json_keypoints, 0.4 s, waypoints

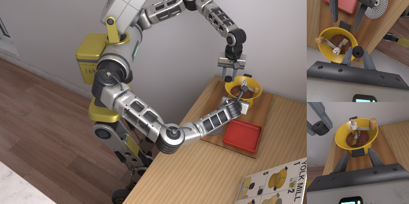R 561 3 111, 25 81 -53, 96 -30 0, 60. L 513 74 186, 1 0 -100, -99 13 -1, 31. Base. Camera 369 -867 955, -16 69 -71, 98 17 -6
{"right": {"points": [530.8, -94.8, 174.4, 522.7, 14.3, 110.9, 598.8, -9.3, 110.7]}, "left": {"points": [512.1, 73.4, 305.5, 487.3, 76.8, 185.4, 538.2, 70.3, 185.6]}, "base": [0.0, 0.0, 0.000]}

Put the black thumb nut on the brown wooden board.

{"right": {"points": [519.7, -126.1, 225.7, 516.1, -21.8, 154.2, 590.4, -50.4, 153.2]}, "left": {"points": [451.9, 48.0, 270.2, 437.7, 63.4, 150.2, 465.0, 32.4, 150.1]}}
